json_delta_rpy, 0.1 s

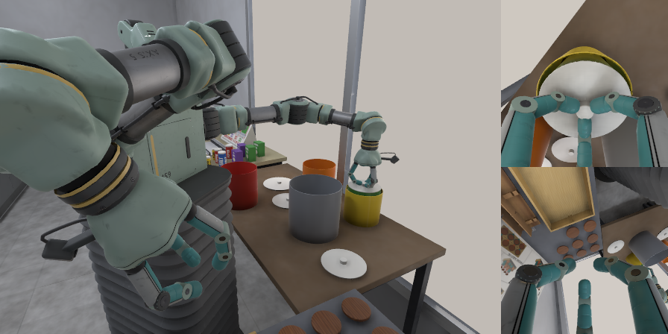R 428 -309 365, 17 47 -87, -14 88 45, 28, tips 0 -22 146, 19 11 147, -19 11 147. L 539 538 146, -1 -1 -100, 59 -81 0, 16, tips 0 16 132, 14 -7 132, -14 -8 132. Base. Camera 613 -511 589, -45 82 -34, 88 47 -3

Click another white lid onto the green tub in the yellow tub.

{"left": {"position": {"x": -0.7, "y": 0.7, "z": -4.3}, "grip": 0.01}}
